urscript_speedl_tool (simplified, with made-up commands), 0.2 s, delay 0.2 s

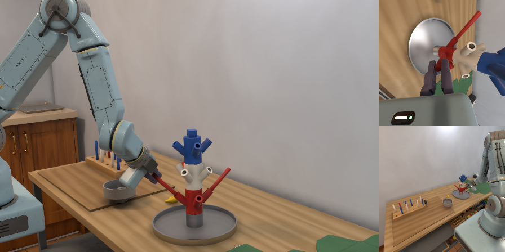R -101 353 1079, 43 72 55, 59 -68 44, 10. Base. Camera 521, 0 20 98, 100 3 0

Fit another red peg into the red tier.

speedl(in_tool([-0.007, -0.001, 0.014, 0.00, 0.00, 0.00]), a=5)
rq_move(253)
set_base([0.000, 0.000, 0.00])
